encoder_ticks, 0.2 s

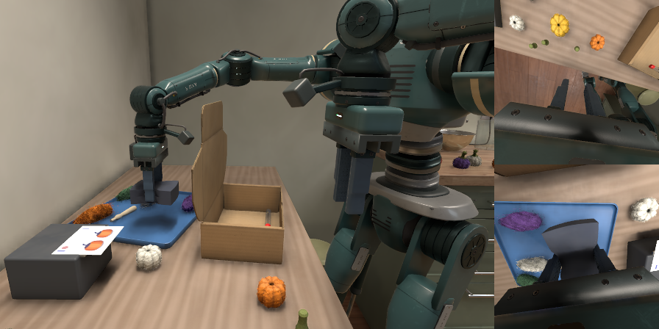R joints 91 16 -112 53 -76 73 -125, 602 -150 93, 0 -1 -100, 34 94 0, 54. L joints 108 62 -107 121 -83 84 -138, 384 247 198, 0 -1 -100, -28 -96 1, 30. Torso joints 470. Base. Camera 641 535 337, -36 -90 -26, -93 36 2
3084,2230,769,2650,1185,2880,621,54,3276,2748,833,3427,1103,3007,476,30,470,0,0,2048

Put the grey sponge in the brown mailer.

3100,2234,775,2658,1190,2898,622,53,3276,2748,833,3426,1103,3008,476,30,470,0,0,2048
